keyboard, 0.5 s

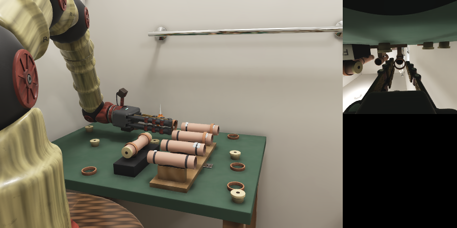R -15 270 885, 93 9 -36, 37 0 93, 36. Camera 336, -1 26 97, 100 2 0

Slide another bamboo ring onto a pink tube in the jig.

> d6 f2 s3 x9
